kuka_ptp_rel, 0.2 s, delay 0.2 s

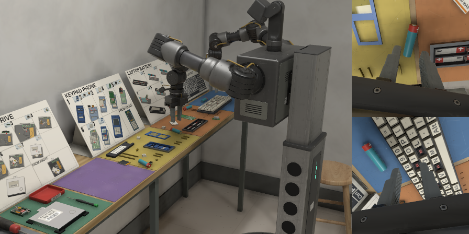R joints 110 44 -130 76 -68 20 38, 578 -466 89, 0 0 -100, -99 12 0, 30. L joints 106 2 -118 95 -62 14 169, 503 38 71, 0 1 -100, -24 -97 0, 30. Torso joints 679. Base. Camera -670 1820 811, 52 -79 -32, -83 -55 1

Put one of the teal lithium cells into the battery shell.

R: PTP_REL {A1 -4.26, A2 -7.53, A3 -2.84, A4 -16.45, A5 0.44, A6 7.99, A7 -10.50}
L: PTP_REL {A1 0.03, A2 0.06, A3 0.02, A4 0.08, A5 0.01, A6 -0.02, A7 0.02}
